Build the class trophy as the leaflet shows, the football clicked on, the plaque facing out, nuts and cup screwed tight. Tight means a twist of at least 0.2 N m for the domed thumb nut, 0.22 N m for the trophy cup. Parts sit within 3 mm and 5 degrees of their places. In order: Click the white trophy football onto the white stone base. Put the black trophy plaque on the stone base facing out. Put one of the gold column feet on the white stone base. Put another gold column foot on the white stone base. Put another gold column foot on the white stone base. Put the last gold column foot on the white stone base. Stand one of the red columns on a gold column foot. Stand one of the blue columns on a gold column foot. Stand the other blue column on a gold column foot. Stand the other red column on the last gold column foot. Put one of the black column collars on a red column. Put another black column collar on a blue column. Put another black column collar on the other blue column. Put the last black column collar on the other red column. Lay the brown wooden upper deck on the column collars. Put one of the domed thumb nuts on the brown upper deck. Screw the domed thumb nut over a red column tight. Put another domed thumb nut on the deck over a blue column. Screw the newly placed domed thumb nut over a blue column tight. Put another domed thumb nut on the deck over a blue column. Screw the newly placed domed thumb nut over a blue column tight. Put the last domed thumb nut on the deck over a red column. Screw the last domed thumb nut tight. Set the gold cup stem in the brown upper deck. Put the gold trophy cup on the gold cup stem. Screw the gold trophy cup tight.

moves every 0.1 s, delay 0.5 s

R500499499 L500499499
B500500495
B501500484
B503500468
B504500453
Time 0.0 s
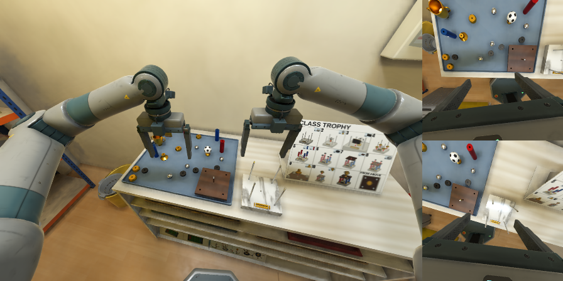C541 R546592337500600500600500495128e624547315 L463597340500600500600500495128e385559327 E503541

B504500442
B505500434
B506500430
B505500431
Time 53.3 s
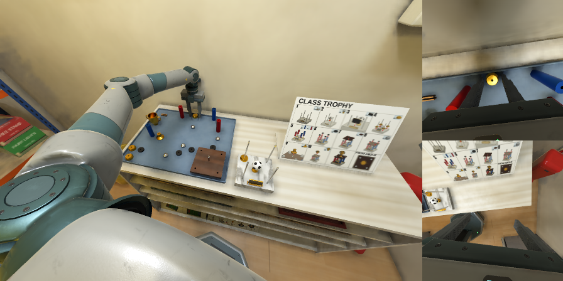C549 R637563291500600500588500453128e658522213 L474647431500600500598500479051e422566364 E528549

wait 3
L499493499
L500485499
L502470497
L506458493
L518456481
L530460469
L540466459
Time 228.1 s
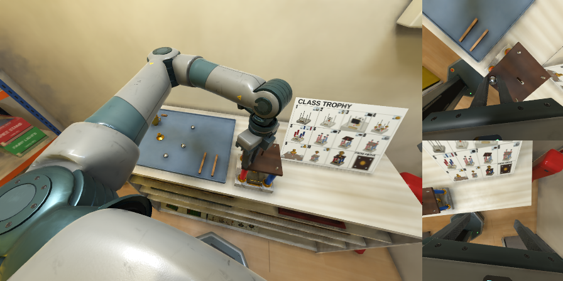C549 R637564291500600500588500453128e658522213 L533610320500600500584500554023e464545368 E528549

L499500500501574500500
L499500500501574500500e501504500
L499500500501574500500
L499500500501574500500
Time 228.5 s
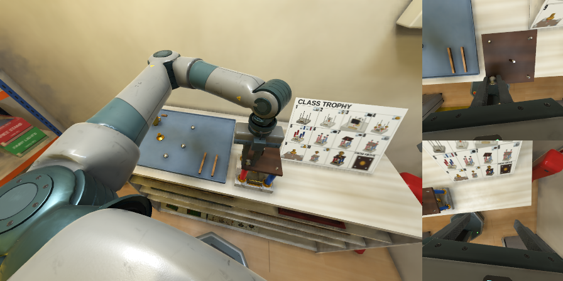C549 R637564291500600500588500453128e658522213 L533611320501600500597499475023e464547368 E528549

L499500500501574500500
L499500500501571500500
L499500500501552500500
hold
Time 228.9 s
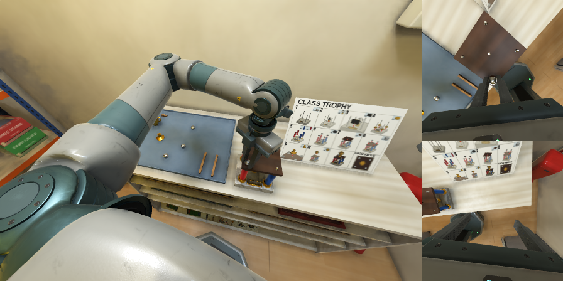C549 R637564291500600500588500453128e658522213 L533611319500600500548499412023e464549368 E528549

hold
hold
hold
hold
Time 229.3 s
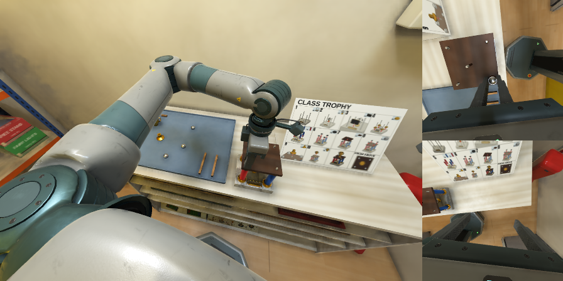C549 R637565291500600500588500453128e658522213 L533611320500600500470500404023e464551368 E528549

L499499500500478500515e501497500
L499499500500455500510
L499499500500436500500
L499499499501429500500e499496501
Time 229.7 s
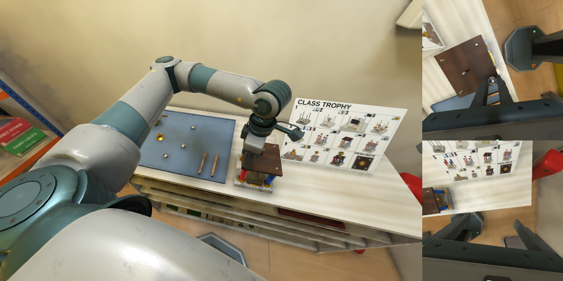C549 R637565291500600500588500453128e658522213 L533611320500600500455500411023e464551368 E528549

L499499499501427500500
L499499499500426500500
L499499499500426499500e498494500
L499499500500426499500
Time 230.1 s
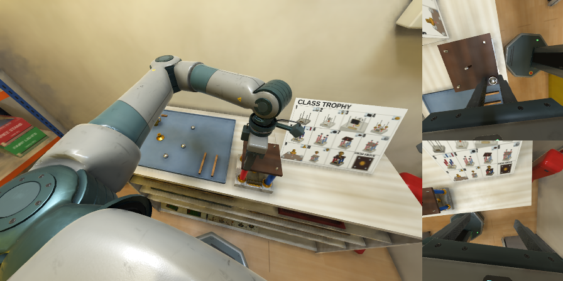C549 R637565291500600500588500453128e658522213 L533611320500600500481500402033e464551368 E528549

L498499500500426500500
L498498500500426500500
L498499499500426500500
L499499499500426499500
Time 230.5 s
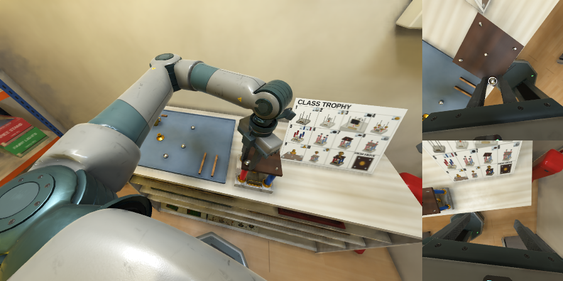C549 R637565291500600500588500453128e658522213 L534611320500600500558500419033e465549368 E528549

L499500499500426499500
L499500499500426499500e499495500
L499500500500426500500
L499499500500426500500
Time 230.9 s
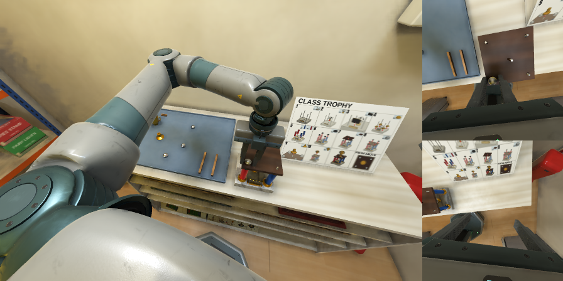C549 R637563291500600500588500453128e657521213 L533610320500600500599500487033e464546368 E528549

L499499500500426500500
L498499499500426499500
L498499499500426499500e497493500
L498499499500426499500
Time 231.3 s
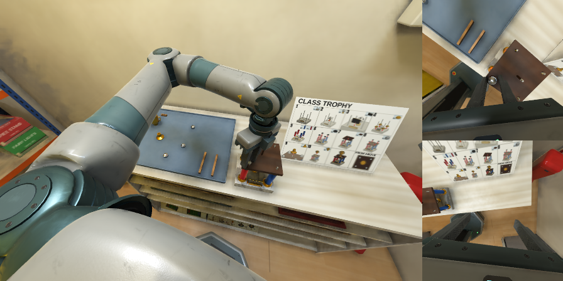C549 R637564291500600500588500453128e657522213 L534610320500600500577500564033e464546368 E528549

L499499500500426500500
L499499500500426500500
L499499500500426500500
L499499499500426500500
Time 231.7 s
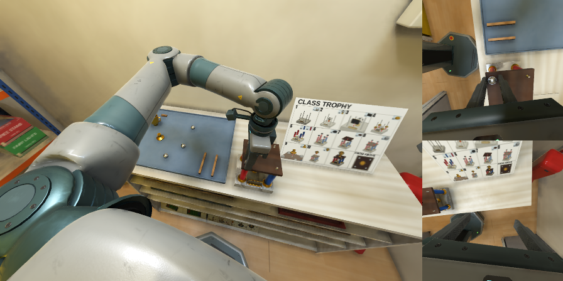C549 R637564291500600500588500453128e658522213 L533611320500600500506500600033e464545368 E528549

L499499499500426500500
L499499499500426500500e499492500
L498499500500426500500
L498499500500430500500
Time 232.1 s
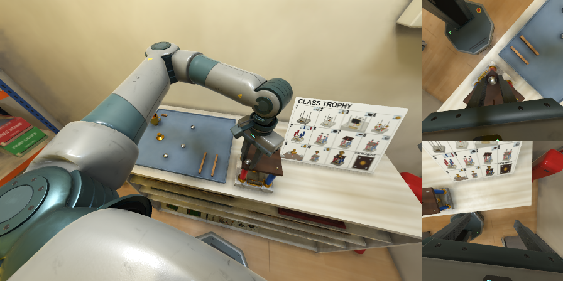C549 R637564291500600500588500453128e658522213 L534610320500600500431500572033e464542368 E528549

L498500499500449500500
L499500499500471500500
hold
L499499500500500500466
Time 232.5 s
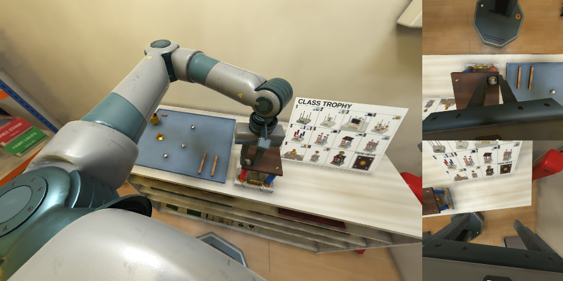C549 R637564291500600500588500453128e658522213 L534610320500600500400500498033e464541368 E528549

L499499500500521500500
L498499500500544500500
L499499500500562499500
L499499500500571499500e500505500
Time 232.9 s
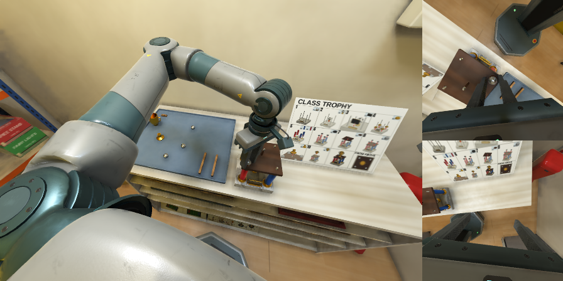C549 R637564291500600500588500453128e658522213 L533611320500600500415500447033e464539367 E528549

L499499500500573499500
L499499500500574499500
L499499500500574499500
L499499500500574499500
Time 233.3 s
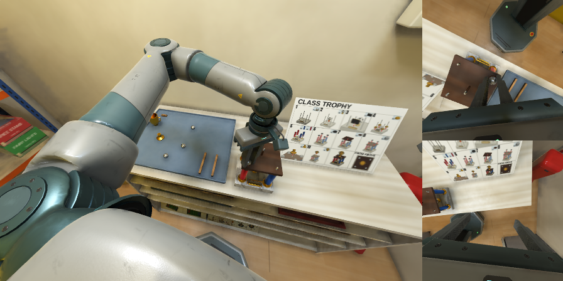C549 R637564291500600500588500453128e658522213 L533611320500600500404500471023e464540368 E528549

L499499500500574499500e500506500
L499499500500574499500
L499499500500574499500
L499499500500574500500
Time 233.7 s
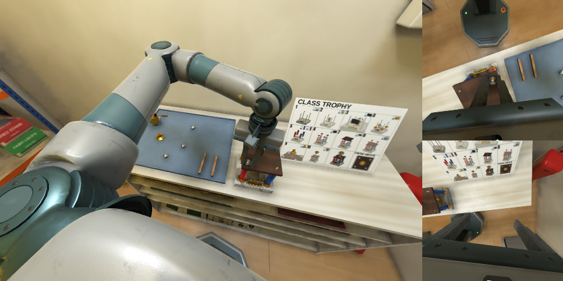C549 R637564291500600500588500453128e658522213 L533611320500600500413500549023e464541368 E528549

L499499500500574500500e500504500
L499499500500574500500
L499499500500574500500
L499499500500574500500
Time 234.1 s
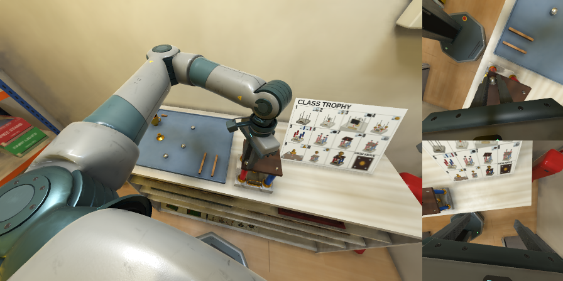C549 R637565291500600500588500453128e658522213 L533611320500600500477500597023e464544368 E528549

L499499500500574500500e500504500
L499499500500574500500
L499499500500574500500
L499499500500574500500
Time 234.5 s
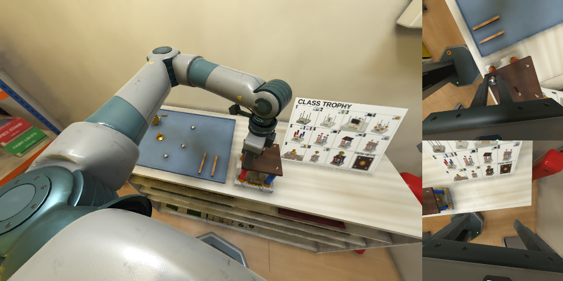C549 R637564291500600500588500453128e658522213 L533611320500600500555500583023e464545368 E528549

L499499500500574500500e500503500
L499499500500574500500
L499499500500574500500
L499499500500574500500
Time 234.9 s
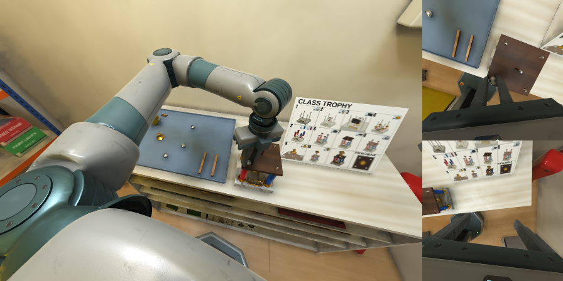C549 R637564291500600500588500453128e658522213 L533610320500600500599500516023e464546368 E528549

L499499500501575500500
L499499500501575500500e501502500
L499499500501574500500
L499499500501570500500
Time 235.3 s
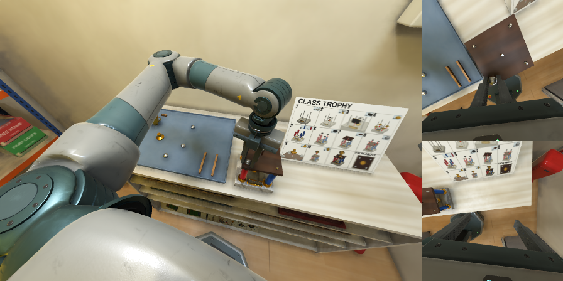C549 R637564291500600500588500453128e658522213 L533610320500600500579500439023e464547368 E528549

L499499500501551500500
L499499500501529500500
hold
hold
